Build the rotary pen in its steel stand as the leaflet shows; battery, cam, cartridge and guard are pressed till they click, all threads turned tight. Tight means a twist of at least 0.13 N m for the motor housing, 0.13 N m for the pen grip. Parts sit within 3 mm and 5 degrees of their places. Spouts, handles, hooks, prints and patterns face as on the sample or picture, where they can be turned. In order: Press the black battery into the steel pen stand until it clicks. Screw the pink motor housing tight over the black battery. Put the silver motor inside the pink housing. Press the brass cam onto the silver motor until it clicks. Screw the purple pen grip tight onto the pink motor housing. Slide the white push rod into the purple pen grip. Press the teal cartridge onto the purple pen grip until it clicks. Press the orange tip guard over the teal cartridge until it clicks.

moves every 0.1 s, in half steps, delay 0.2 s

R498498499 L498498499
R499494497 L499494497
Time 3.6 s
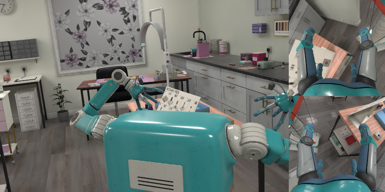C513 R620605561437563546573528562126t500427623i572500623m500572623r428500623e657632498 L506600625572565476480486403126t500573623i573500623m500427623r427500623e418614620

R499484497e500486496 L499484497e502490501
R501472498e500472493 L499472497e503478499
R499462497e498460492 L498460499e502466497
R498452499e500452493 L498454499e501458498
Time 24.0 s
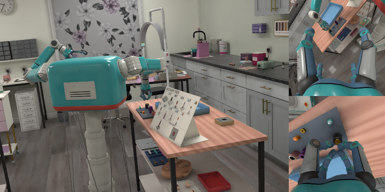C513 R496647848500600500583500555031t500475622i520500621m500520621r480500621e522574783 L378561830576565492501486401126t500573623i573500623m500427623r427500623e295576806

hold
hold
hold
hold
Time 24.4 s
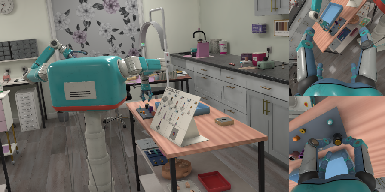C513 R496647848500600500583500555042t500472623i527500623m500527623r472500623e522574783 L378561830576565492501486401126t500573623i573500623m500427623r427500623e295576806

R499506502
R500520504
R499534502
R500542500t500504500i495500500m500495500r505500500
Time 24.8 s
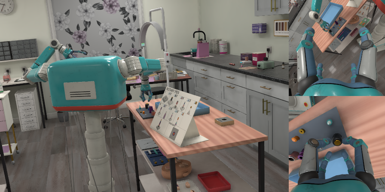C513 R495649848500600500583500555042t500472623i527500623m500527623r472500623e521575784 L378561830576565492501486401126t500573623i573500623m500427623r427500623e295576806

R499538497t500505500i494500500m500494500r506500500
R498528499t500505500i494500500m500494500
R498512499t500505500i494500500m500494500r506500500
Rt500505500r505500500
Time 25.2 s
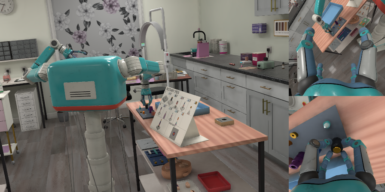C513 R495657849500600500583500555034t500476623i523500624m500523624r476500623e519579784 L378561830576565492501486401126t500573623i573500623m500427623r427500623e295576806

R501498498t500507497i488500495m500488495r512500495
Rt500515491i477500486m500476486r523500486
Rt500518489i473500482m500472482r528500482
Rt500516491i475500485m500475485r525500485
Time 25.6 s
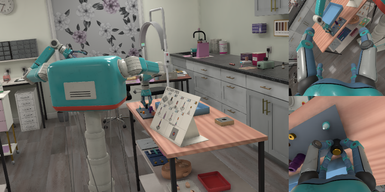C513 R495658849500600500583500555026t500480623i519500623m500520623r480500623e518580784 L378561830576565492501486401126t500573623i573500623m500427623r427500623e295576806

Ri475500485m500475485
Rt500518490i472500482m500472482r528500482
Rm500471481r529500482
R500494500t500519489i471500481r529500481
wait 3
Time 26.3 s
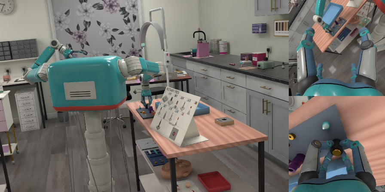C513 R496658849500600500583500555025t500481622i518500622m500519623r481500622e518580784 L378561830576565492501486401126t500573623i573500623m500427623r427500623e295576806

R499480497
R503460495m500470480
R513434485500502500500
R527422469500506500500t500520488i469500479m500469478r531500479
